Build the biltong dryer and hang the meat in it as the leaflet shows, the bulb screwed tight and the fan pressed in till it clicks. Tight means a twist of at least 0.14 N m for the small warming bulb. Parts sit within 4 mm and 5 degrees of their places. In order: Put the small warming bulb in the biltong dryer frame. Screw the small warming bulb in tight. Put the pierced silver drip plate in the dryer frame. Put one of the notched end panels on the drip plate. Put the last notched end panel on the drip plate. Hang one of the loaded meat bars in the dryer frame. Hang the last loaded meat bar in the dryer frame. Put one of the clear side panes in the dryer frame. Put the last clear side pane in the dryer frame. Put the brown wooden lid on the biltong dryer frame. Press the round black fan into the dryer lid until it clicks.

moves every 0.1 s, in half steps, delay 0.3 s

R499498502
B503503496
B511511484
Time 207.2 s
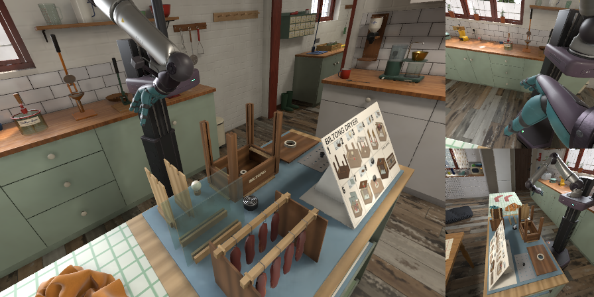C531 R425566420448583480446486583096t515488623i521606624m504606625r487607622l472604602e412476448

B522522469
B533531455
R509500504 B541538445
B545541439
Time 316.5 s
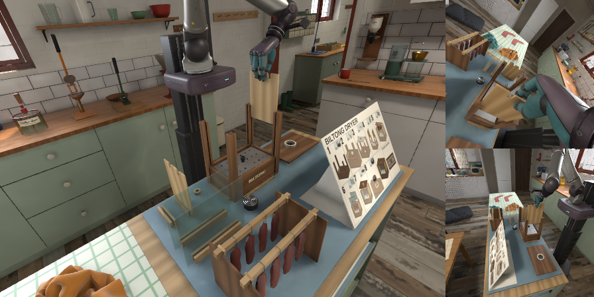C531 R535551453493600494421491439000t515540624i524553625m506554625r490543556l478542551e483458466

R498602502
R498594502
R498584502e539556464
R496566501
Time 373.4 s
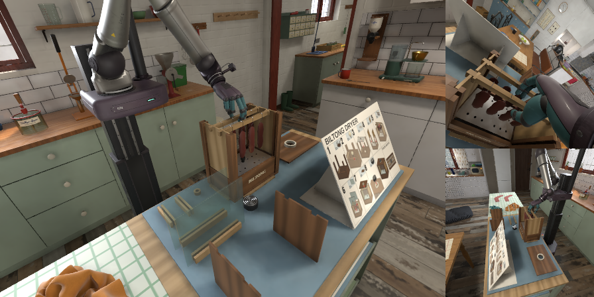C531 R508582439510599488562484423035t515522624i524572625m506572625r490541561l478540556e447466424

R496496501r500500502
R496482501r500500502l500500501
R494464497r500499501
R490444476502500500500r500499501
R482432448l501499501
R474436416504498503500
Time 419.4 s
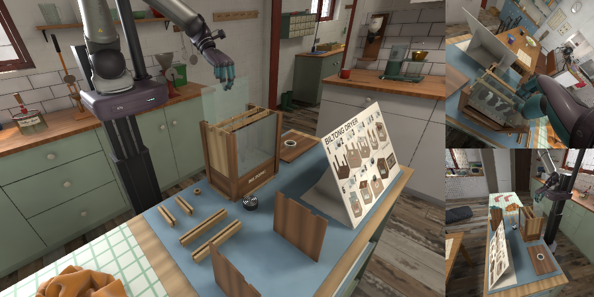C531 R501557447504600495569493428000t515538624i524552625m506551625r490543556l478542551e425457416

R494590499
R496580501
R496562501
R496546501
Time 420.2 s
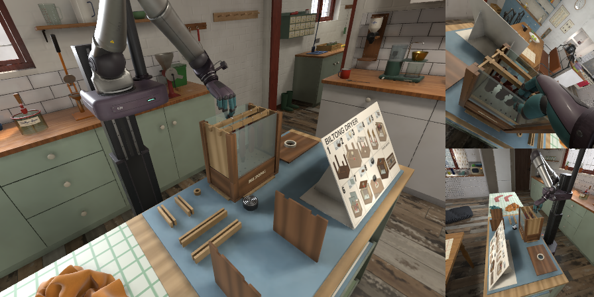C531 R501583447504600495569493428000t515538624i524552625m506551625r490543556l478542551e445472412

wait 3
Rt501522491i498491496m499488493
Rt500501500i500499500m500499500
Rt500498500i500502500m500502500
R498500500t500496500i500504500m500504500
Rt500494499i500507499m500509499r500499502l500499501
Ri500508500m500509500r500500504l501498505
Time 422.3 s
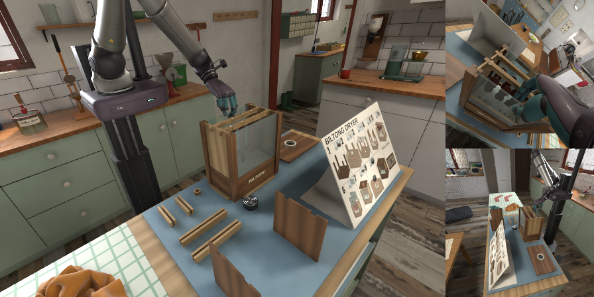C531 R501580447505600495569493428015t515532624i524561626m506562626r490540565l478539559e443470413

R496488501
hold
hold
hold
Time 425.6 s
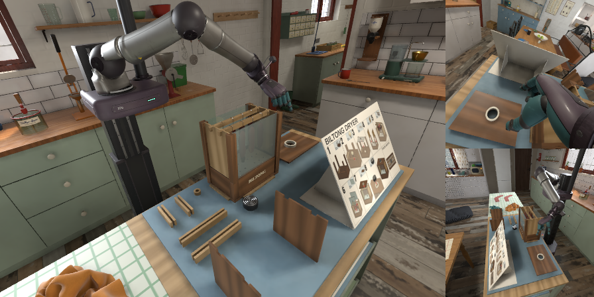C531 R563593481531594516556496417056t515497625i515593627m506543575r490540566l478539560e475502435

R531640518513508484500t499478498i499520496m500500502r500500502l500500502
R520640512513508484500t498487501i498511498r500500502l500500502e505624541
R511624506513506486500t499475501i499522498
R502600502t500482499i500516498r500501501l500500501
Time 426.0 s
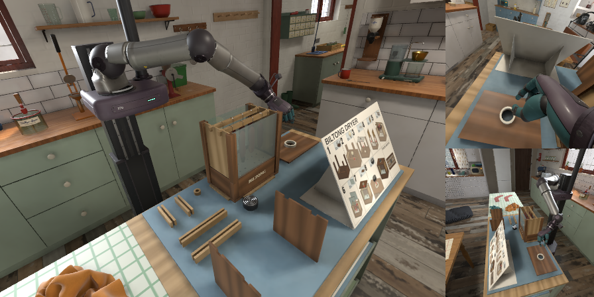C531 R572613486539590522552498414000t517537622i517558627m506543571r490540563l479539557e481520444

R498566502505504493500
R496536501r500500501
hold
hold
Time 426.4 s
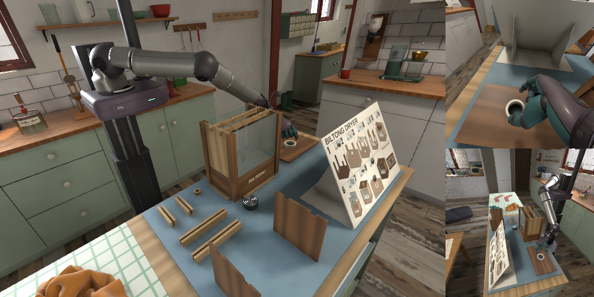C531 R575631488545586525549500413039t515510625i515585626m506543574r490540565l479539559e481537450

hold
hold
hold
hold
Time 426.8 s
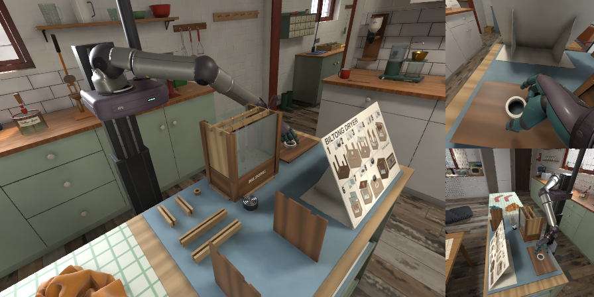C531 R575635488547585525548500412058t515497624i515596625m506543574r490540566l479539560e481541452

R498496500
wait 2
R500508500t500513500i500487500
R500520500
R500532502t500512500i500488500
R498534502t500501500i500499500
R496530501t501512499i501487499m500500499r500500499l500500499
R498522500t500504500i500495500m500501500r499500500l501500500
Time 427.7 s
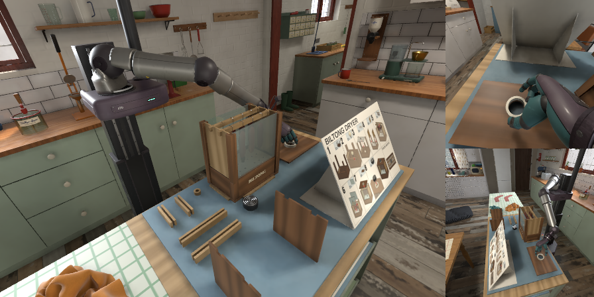C531 R575637488547585526548500412041t515508624i515585625m506543574r490540566l479539560e481542452

Rm500500501l501500500
R496508501t500512499i501487499m500500499r500500499l500500499
Rt501528495i503472494m500500497r500500497l500500498
Rt502539490i504461488m500500497l500500497
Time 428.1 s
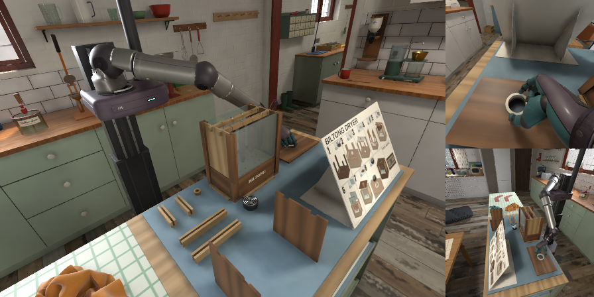C531 R575642488547585525548500412035t516512624i515580625m506544574r490540566l479539559e480546454

Rt502534492i504466490m500500497r500500497
Rt501529494i504470493m500500497r500500497l501501497
Rt501522496i504478496m500500497
Rt500516498i502483497m500500497r500500497l501501498
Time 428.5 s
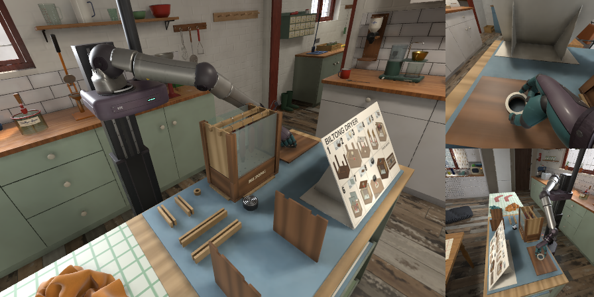C531 R575642488547585525548500412032t515514624i513578625m506544571r490540563l479539557e480547455

Rt499512498i501487498m500500497r500501497l500500498
Rt499509499i501490499m500500497l500500498
R498498500t499505500i501493500m500500497r500501498l500500498
R498488500t499507500i501492500m500501498r500501499l500501499
R498478502t499511499i501488499
R498460502t499516498i501483497r500501499l500501499
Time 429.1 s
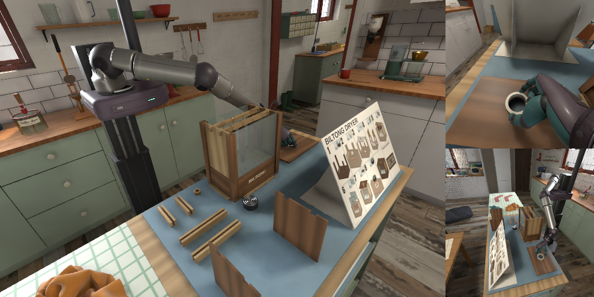C531 R575642488547585525548500412033t516513624i515579625m506544566r490540559l479540553e480547455

R498446500t501518498i502482497m500500499
R496446497t503515498i502484497r499501499
R496452499t503513498i502487498r499501499
R496468499t503512499i501489499
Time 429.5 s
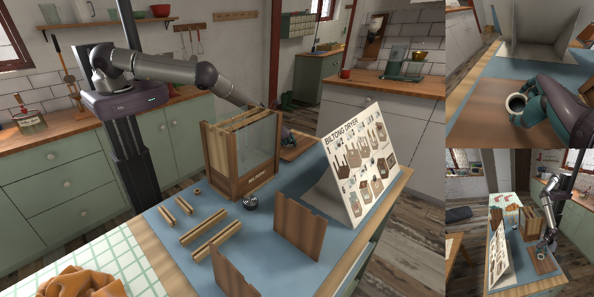C531 R575640488547585526548500412034t513513624i515579626m506545564r490541558l478541552e480545454

Rt502511499r500501499
Rm500501499
Rt501512499
hold
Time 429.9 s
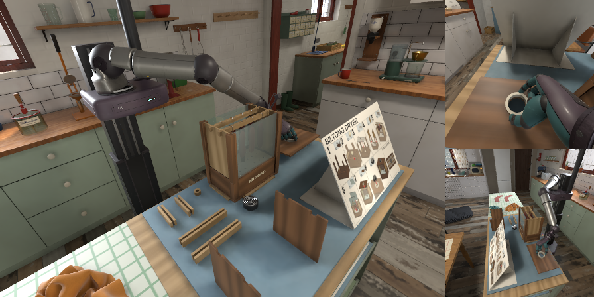C531 R575633488547585526548500412034t515512624i516578626m506545563r490542556l478541551e481539451

Rt501511499i500489498
R496494499t501510499i500490498
R496482499t502510499
R496464499i501490499
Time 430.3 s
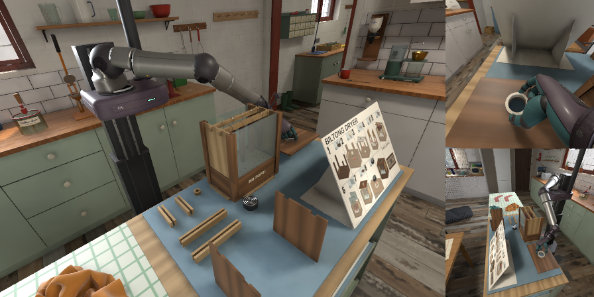C531 R575633488547585525548500412034t514513624i515579626m506546563r490543556l478541551e481538451

R496436499t502513499i502487499
R496410499t502515498i502486498
R496382499
R494364499t501514499
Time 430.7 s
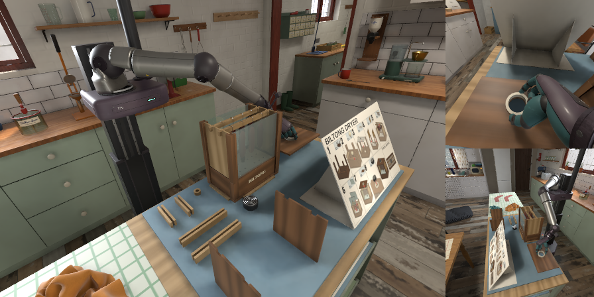C531 R575631488547585525548500412035t515512624i514579625m506546563r490543556l478541551e481537450

R492352499t501513499i501487498
R491348494500502502500e486408465
R487348492
R482348487
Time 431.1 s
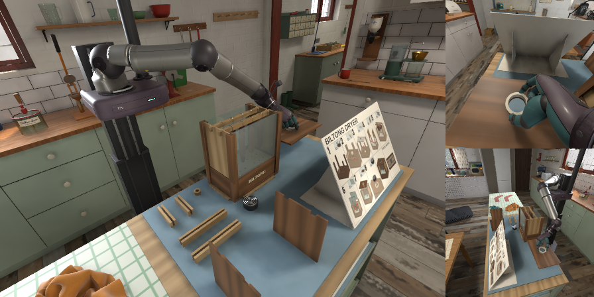C531 R575615488547585526548500412034t515513624i515579625m506546563r490543556l478541551e481525446

R471352479t501512499i501488499
R459356469
R441372453i501489499
R425388438
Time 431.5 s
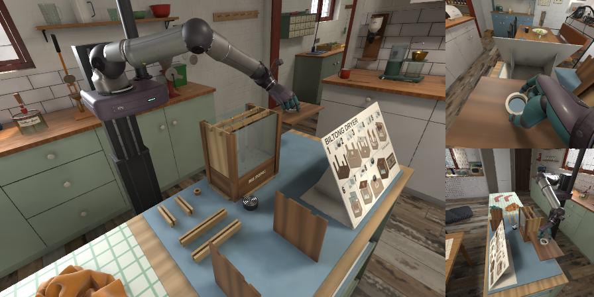C531 R574592487547585525547500412034t515512624i515578625m506546563r490543556l478541551e479510440

R408416423500502500500t502510499i502490499
R397438413t501510499e422424413
R388462408t501509499i501491499
R384476405t501510499m500499501
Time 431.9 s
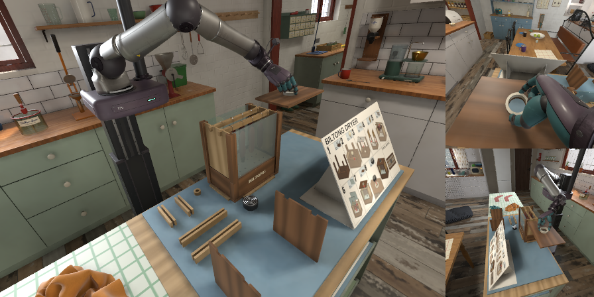C531 R567572480547585525547500412035t515512624i514579626m506546563r490543556l478541551e471494431

R383486403t502511499i501489498
R381492402t501512499
R381494402m500500499e395450435
R381496402502502502500t501514499i501487499e390454441
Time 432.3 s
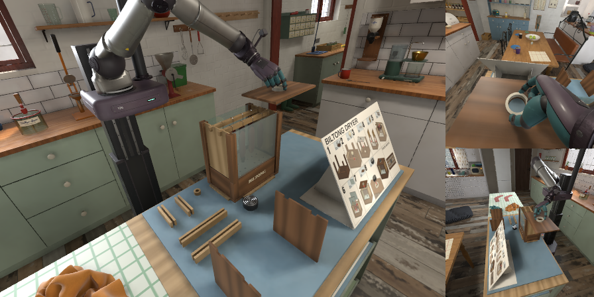C531 R551563466547585525546500411035t515512624i515579626m506545563r490543556l478541551e458482418

R381498402t502516498i501486498e385456448
R384498405i501485498e383458458
R393504415t502515499e392466465
R407512427t502513499i502486498e412480471
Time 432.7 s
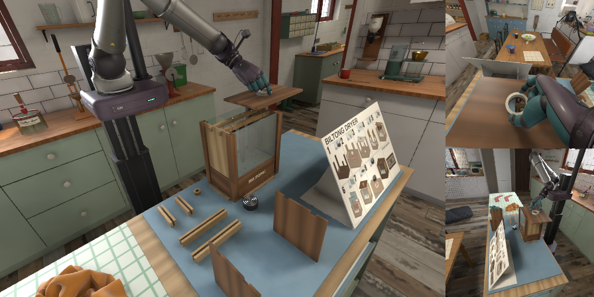C531 R535562453547585525546500411034t514512624i515578625m506545563r490543556l478541551e442474407

R434524448t502512499i502487499e446498474
R461530469t501511499i501489499
R482524487i501489499
Rt501510499
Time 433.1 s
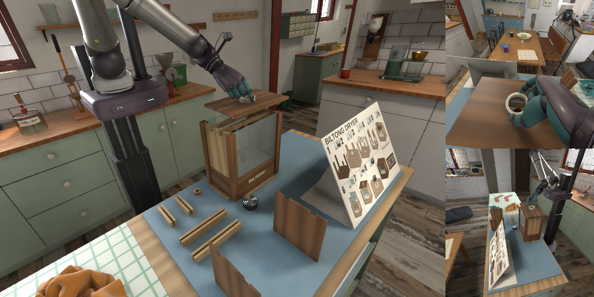C531 R516563437547585525545501411034t515513625i514579625m506545562r490543556l478541551e425468401

Rt501509499i501490499
Ri501491499m500500501
Rt501508499
Rt501509499
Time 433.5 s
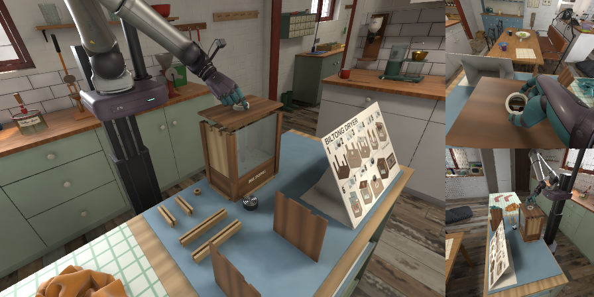C531 R512567433546585525546501411034t515513625i515579626m506545562r490543556l478541551e422469398

R496498499t501511499i501489499
Rt501513499i501488498
hold
Rt501512499
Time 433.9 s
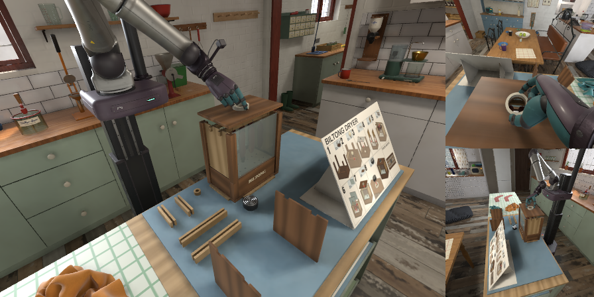C531 R512568433546585525546501411034t515512624i515579626m506545563r490543556l478541551e422469398

hold
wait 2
R498500502
R498504502498498498500
R500508502
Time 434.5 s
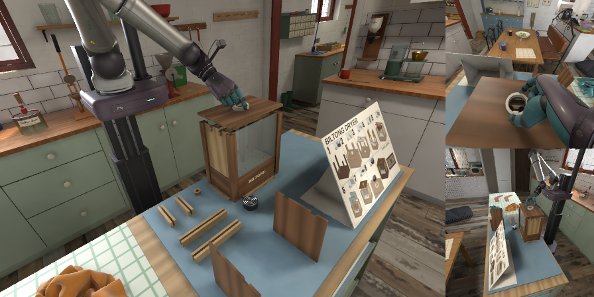C531 R512568433546585525545501411034t515512624i514578625m506545563r490543556l478541551e422469398

hold
R498506502
R498502502
hold
hold
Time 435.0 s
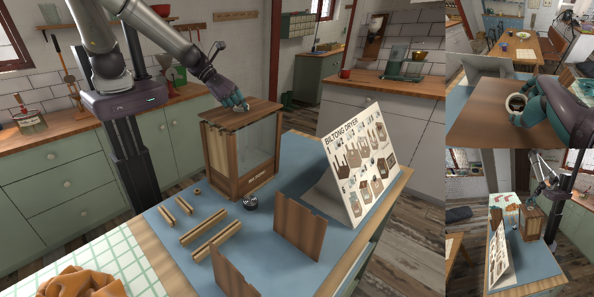C531 R512569433547585524546500411034t515512624i514578625m506545563r490543556l478541551e424471397

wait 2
R496502499500498500500
R498508500
R498514500500498498500
R498518502
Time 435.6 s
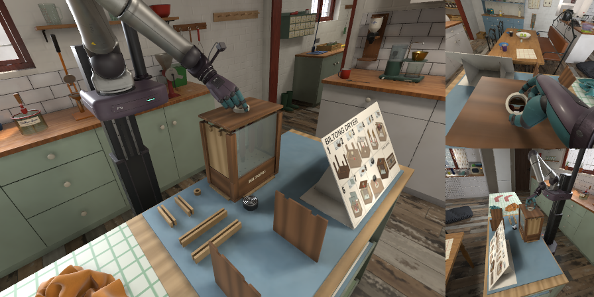C531 R512570433547585525546500411034t515512624i514578625m506545563r490543556l478541551e424471397

R496520501
R496518501
R496512499
hold
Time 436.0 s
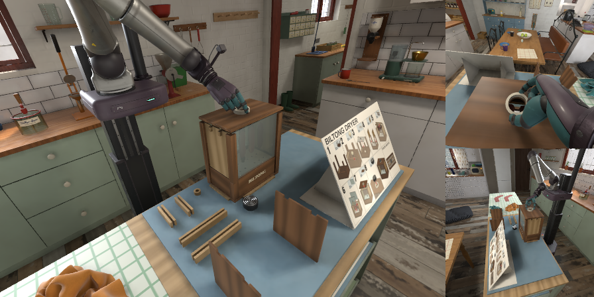C531 R513572433547585525547500412034t515512624i514578625m506545563r490543556l478541551e425473396

hold
hold
hold
hold
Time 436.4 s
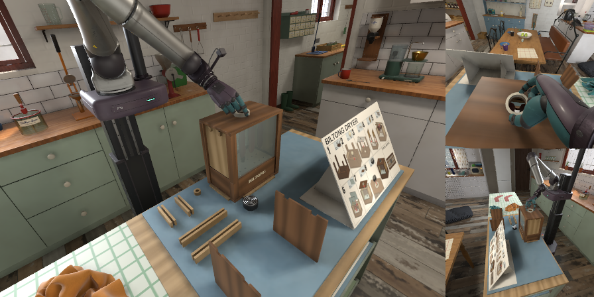C531 R512574433547584525547500412034t515512624i514578625m506545563r490543556l478541551e427475395

R496500501500500500500t500514499i502487499m500500499
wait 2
R498502502t499507499i500493499
Rt500499500i499500500m500500501
Rt500497500i500502500
Rt500495500i500504500
Rt499490500i500511500m500499503r500499502l500499502
Rt499483499i500518499m500499506r500498504l500499504
Rt499483499i500519499m500498507r500499503l500499503
Rt498487498i500513498m500500506r500499506l501498503
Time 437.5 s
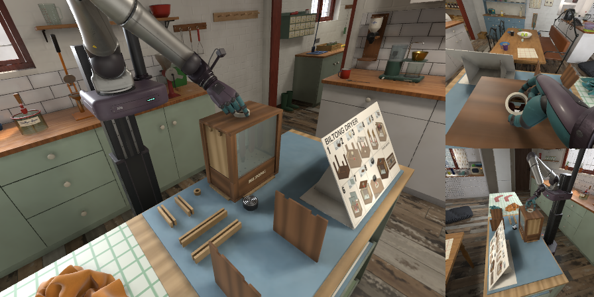C531 R512574433547584525547500412037t516510624i515581626m506545563r490543556l478541551e427475395

Rt499493499i500501500m500500505l501498503
Rt500503501i500495501r500499505l501499503
Rt500507501i500494501m500500502r500500502
Rm500500501r500500502l500500502
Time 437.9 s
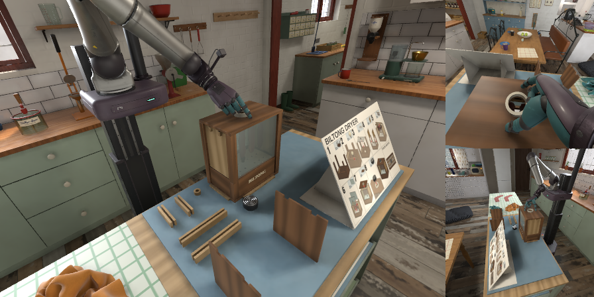C531 R512575434547584525547500412064t515492624i515601625m506543570r490541560l478540555e427476395

Rt500506501i500496501l500500502
Rt500517502i500484501m500500498r500500499l500501500
Rt500526501i501475500m500500497r500500497l501501497
Rt500520501i501481500m500500497
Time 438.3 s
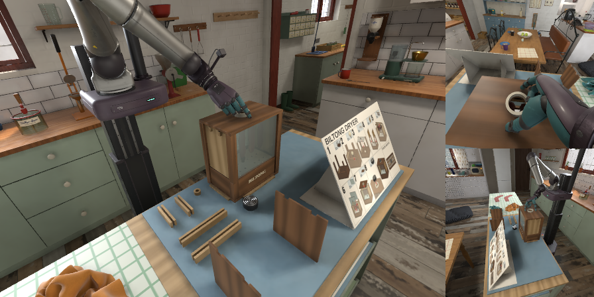C531 R512574434547584525547500412058t515496624i515595625m506543574r490540565l479539558e427475395

R496492499t499508499i500496500m500500497r500500497
R498474500t498509498i500492498m500500497r500500497l501500498
R501452482500494500500t499505498i500494498m500500497l500500498
R505434450500482500500m500500497r500500497l500500498e415448512
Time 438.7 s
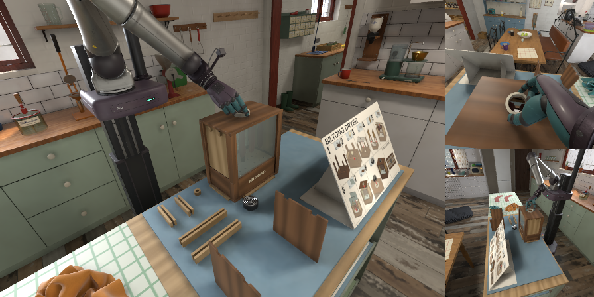C531 R512574434547584525547500412034t517512626i516579626m506543571r490540563l479540557e427475395

R507434412500468500500t500501500i500501501m500500497r500501498l500501498e391452506
R510448380498458502500t499488500i499514501m500500506r500500506l500499505e392462504
R510466362498452500500t499481500i499521500m500500506l500499506e419468510
R509486353498450500500m500500506e463468526
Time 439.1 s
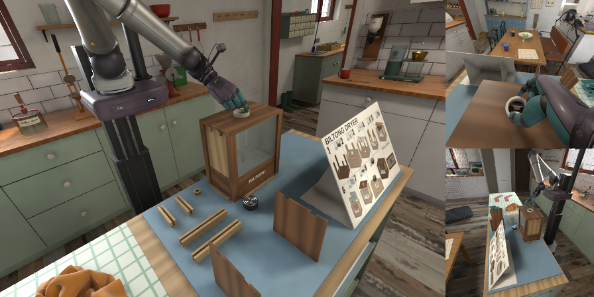C531 R513569431546585527550500413026t516517624i516574625m506543568r490540560l479540554e421470397

R506502349498448498500t500491500m500501503
R503518350498450498500
R502538358498448498500m500500501
R497564374498448500500
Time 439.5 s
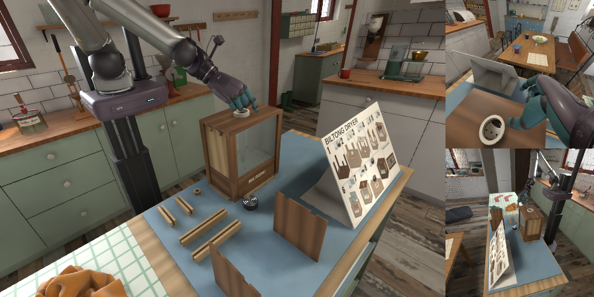C531 R515563412538585536569500427052t515501624i515593625m506543572r490540566l479539559e408464398

R493594399498448502500e560588435
R493618434498448502500
R495634471498448502500
R501642504498450502500
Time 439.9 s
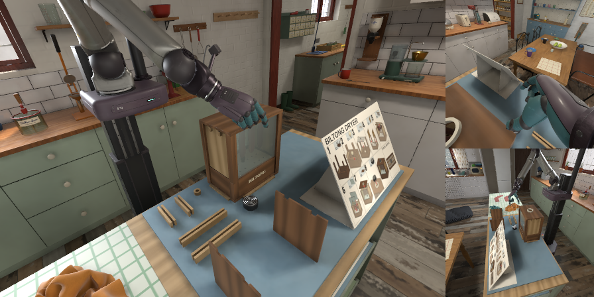C531 R516567392529585544584499446056t515498624i515595625m506544574r490540566l478539560e415466399

R504644525498450502500
R506644538498450500500
R506644538498452500500
R506646536498456500500
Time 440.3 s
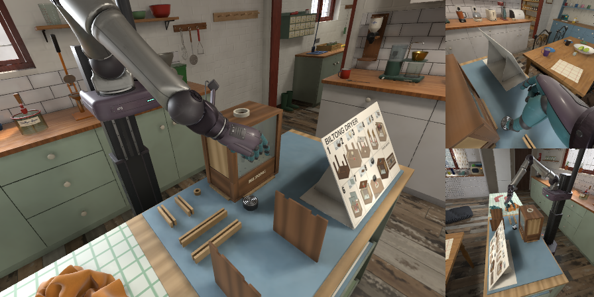C531 R515585382515586549596500472056t515498624i515595625m506543574r490540566l478539560e424483388

R503644529498464500500
R502640523
R500624514
R499598508500496500500
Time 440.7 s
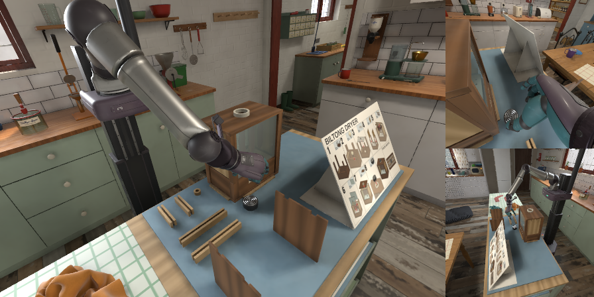C531 R516610387499586551600500502056t515498624i515595625m506543574r490540566l478539560e433503382

R497566504
hold
R498514502
hold
